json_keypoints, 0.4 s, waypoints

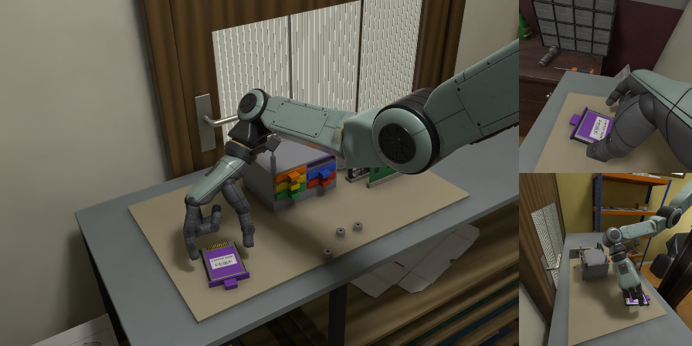R 533 384 54, -44 1 -90, 1 100 1, 55, tips 19 5 149, 19 107 150, 8 53 89, -13 49 79. Base. Camera -178 491 654, 82 -22 -53, -29 -95 -6
{"arm": {"points": [585.6, 383.0, 162.0, 532.2, 346.5, 54.2, 532.9, 421.9, 54.6], "thumb": [19.2, 5.2, 149.1], "index": [19.3, 107.0, 150.2], "middle": [7.8, 52.5, 89.4], "ring": [-13.4, 48.6, 79.3]}, "base": [0.0, 0.0, 0.000]}

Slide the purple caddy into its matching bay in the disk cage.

{"arm": {"points": [585.7, 383.4, 202.9, 532.3, 346.7, 95.0, 533.0, 422.5, 95.5], "thumb": [19.0, 4.5, 148.8], "index": [19.3, 107.4, 150.0], "middle": [7.8, 52.5, 89.6], "ring": [-13.4, 48.6, 79.4]}, "base": [0.1, 0.0, 0.000]}
